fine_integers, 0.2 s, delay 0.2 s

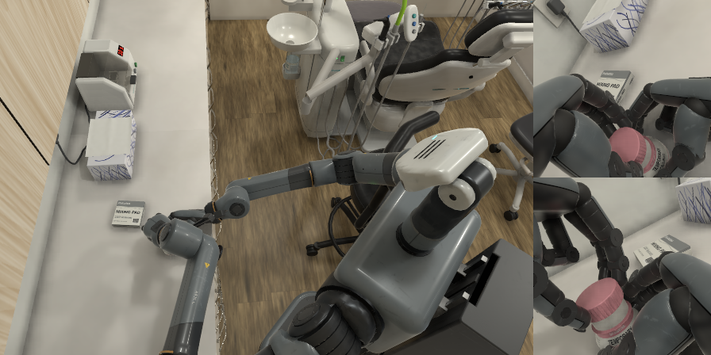R 545 203 141, -10 88 -47, 99 14 6, 42, tips 18 12 124, 26 69 125, 6 71 124, -14 43 56. L 539 205 191, 1 -2 -100, -100 3 -1, 35, tips 17 -22 123, 26 -73 125, 6 -74 124, -14 -43 57. Camera 110 403 1156, 30 -46 -84, -78 -63 6
54465,20322,14150,-14124,-16872,-9114,4171,1768,1206,12370,2554,6928,12494,560,7126,12443,-1354,4264,5645,53874,20518,19116,21879,-22448,275,3529,1686,-2181,12348,2588,-7285,12492,560,-7436,12435,-1357,-4297,5666

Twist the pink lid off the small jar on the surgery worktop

54425,20219,14059,-14129,-16874,-9146,2687,1794,4704,11571,2459,5215,11962,560,5358,11763,-1343,4270,5640,53952,20655,19700,22417,-22016,196,2041,1808,-3815,12036,2489,-6191,12293,560,-6782,12337,-1348,-4307,5668
